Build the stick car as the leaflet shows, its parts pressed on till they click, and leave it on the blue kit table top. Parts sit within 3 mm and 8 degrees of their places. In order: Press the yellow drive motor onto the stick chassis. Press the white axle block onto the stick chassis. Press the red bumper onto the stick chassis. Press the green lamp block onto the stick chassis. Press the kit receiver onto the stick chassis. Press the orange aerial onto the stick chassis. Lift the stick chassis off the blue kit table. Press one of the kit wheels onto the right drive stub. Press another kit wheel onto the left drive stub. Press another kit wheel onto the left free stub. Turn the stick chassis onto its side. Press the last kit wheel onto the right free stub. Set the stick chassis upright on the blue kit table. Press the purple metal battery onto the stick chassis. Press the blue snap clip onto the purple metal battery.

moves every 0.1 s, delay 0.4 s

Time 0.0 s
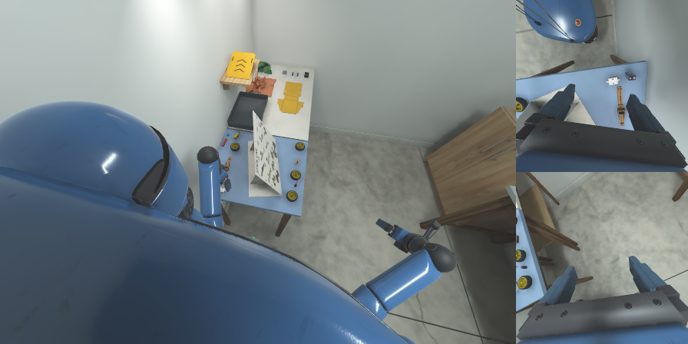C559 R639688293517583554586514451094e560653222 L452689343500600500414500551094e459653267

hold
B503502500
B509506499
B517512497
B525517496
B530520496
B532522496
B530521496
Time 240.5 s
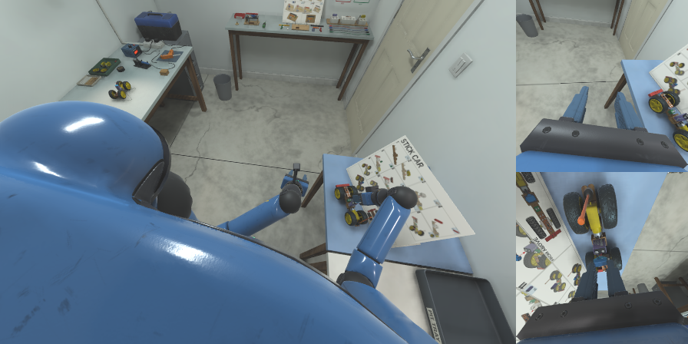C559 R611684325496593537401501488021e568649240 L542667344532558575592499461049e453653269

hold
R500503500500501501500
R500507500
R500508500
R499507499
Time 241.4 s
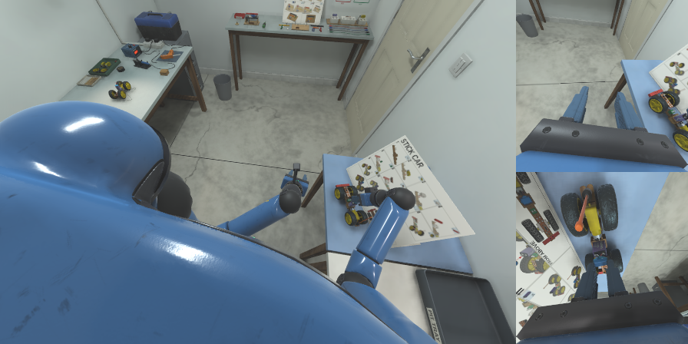C559 R611687325496593537401500489021e568649240 L542667344532558575592499461049e453653269

R500500500
hold
R500500500
R500502500
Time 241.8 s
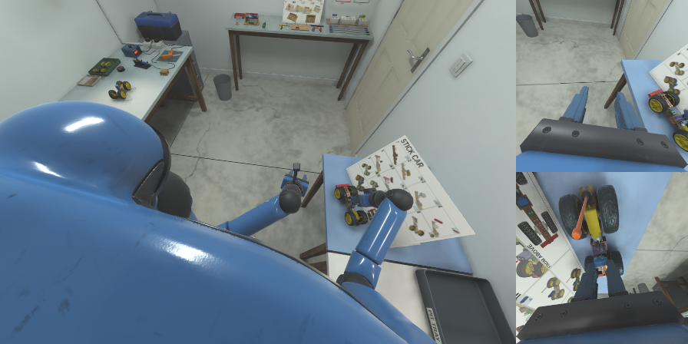C559 R611689325496593537401500489021e568649239 L542667344532558575592499461049e453653269

R500503500
R500504500
R500506500
R500508500
R500509500
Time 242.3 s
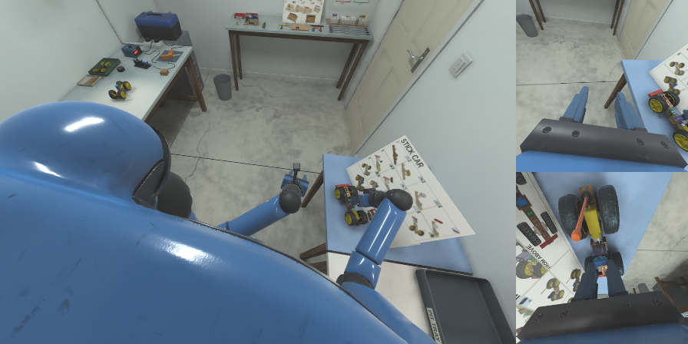C559 R611689325496593537401500489021e568649239 L542667344532558575592499461049e453653269

hold
R500509499
hold
hold
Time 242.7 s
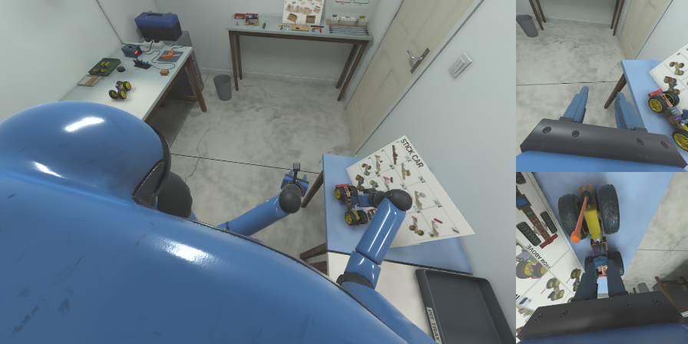C559 R611690325496592538401500489021e568649240 L543667345532558575592499461049e454653270

R500506499
R500504499
R500502500
R500500499499500500513
hold
R500499500
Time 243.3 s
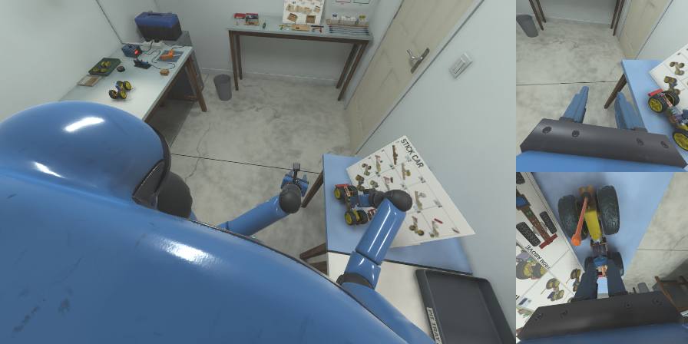C559 R611690325496592538401500489021e568649239 L543667345532558575592499461049e453653270

hold
R500500500
hold
hold
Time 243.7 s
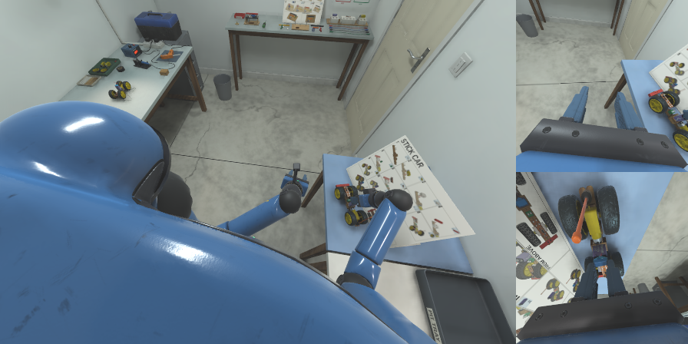C559 R611689325495593537401500489021e567649239 L542667344532558575592499461049e453653269

hold
R500490499 L500500500500500500540
R500479498500500500540 L500500500500500500540
R500468498500500500540 L500500500500500500540
R500461497500500500540 L500500500500500500540
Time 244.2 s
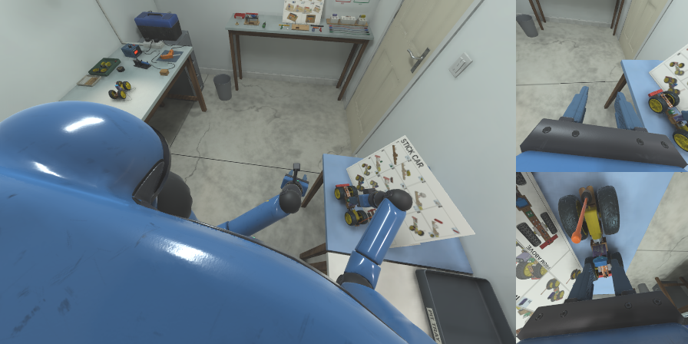C559 R611690325496593537401500489034e567649239 L542667344532558575592499461049e453653269

R500459496500500500540 L500499500500500500533
R500463496500500500540
R501472498500499500540
R500482499499500501536
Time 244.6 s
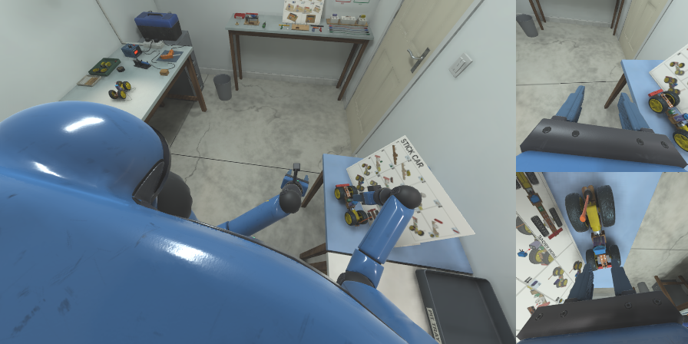C559 R611679324496593537401500489034e568649240 L543667345532558575592499461069e453653269

R500489499
R500494499500500500500
R500497500
hold
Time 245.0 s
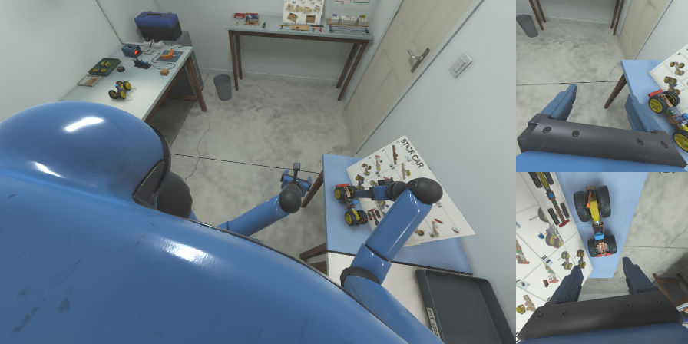C559 R611664323496593537401500489080e571647243 L543667345532558575592499461093e453653269

hold
hold
hold
hold
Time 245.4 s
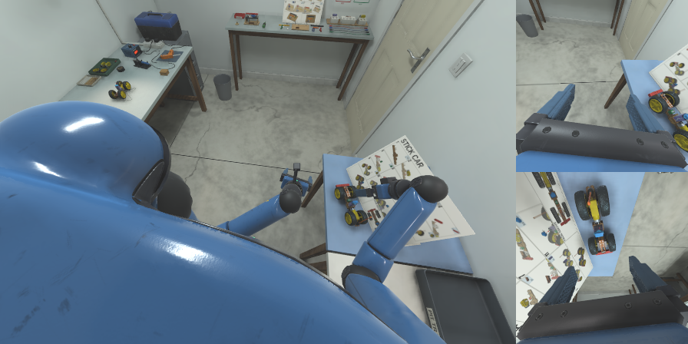C559 R611662322496593537401500489094e572647245 L543667345532558575592499461094e453653269

hold
hold
hold
hold
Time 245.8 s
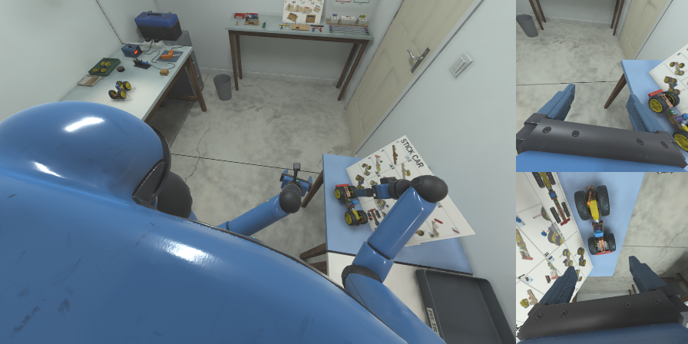C559 R611662322496593537401500489094e572647245 L543667345532558575592499461094e453653269

hold
hold
hold
hold
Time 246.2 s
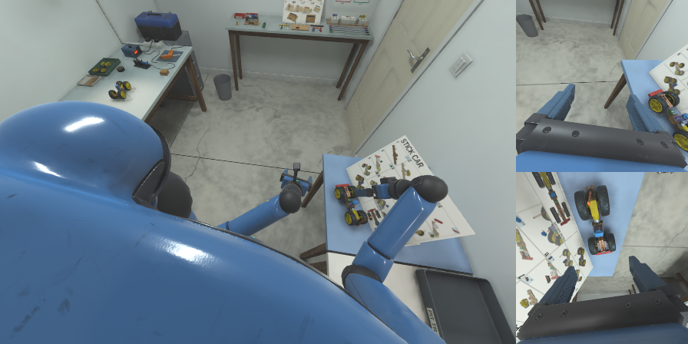C559 R611662322496593537401500489094e572647245 L543667345532558575592499461094e453653269

done
